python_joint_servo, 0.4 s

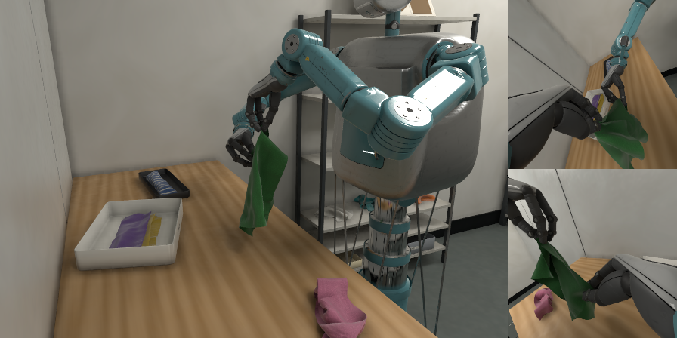R joints 56 59 -75 113 96 -16 34, 436 -86 239, -19 83 -52, 97 25 4, 0, tips 15 40 125, 22 50 125, 4 48 125. L joints 72 25 -51 112 68 -84 15, 445 15 355, 3 -5 -100, -51 86 -6, 0, tips 13 -43 123, 24 -53 125, 5 -54 125. Torso joints 368. Base. Camera 839 903 532, -37 -89 -29, -92 39 -2
right.servo_j([0.976, 1.035, -1.311, 1.979, 1.673, -0.273, 0.596])
right.gripper.move(0.000)
right.move_thumb(0.015, 0.040, 0.125)
right.move_index(0.022, 0.050, 0.125)
right.move_middle(0.004, 0.048, 0.125)
left.servo_j([1.253, 0.430, -0.892, 1.958, 1.179, -1.472, 0.255])
left.gripper.move(0.000)
left.move_thumb(0.013, -0.043, 0.123)
left.move_index(0.024, -0.053, 0.125)
left.move_middle(0.005, -0.054, 0.125)
torso.move(0.368)
base.move(0.000, 0.000, 0.000)

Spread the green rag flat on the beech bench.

right.servo_j([1.124, 1.030, -1.327, 2.040, 1.217, -0.448, 1.013])
right.move_thumb(0.018, 0.069, 0.113)
right.move_index(0.019, 0.030, 0.117)
right.move_middle(0.005, 0.041, 0.120)
left.servo_j([1.252, 0.440, -0.871, 1.800, 1.346, -1.446, -0.090])
left.move_thumb(0.018, -0.065, 0.113)
left.move_index(0.020, -0.038, 0.118)
left.move_middle(0.005, -0.046, 0.121)
